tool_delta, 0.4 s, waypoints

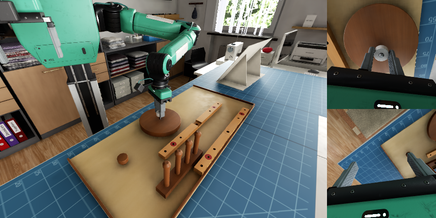R -339 97 403, 0 100 0, 91 0 41, 110. L -18 367 535, 0 100 1, -50 -1 87, 31. Base. Camera 440, 0 55 84, 100 0 0

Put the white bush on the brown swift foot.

R500500500 L500499522500500500496 B500500500
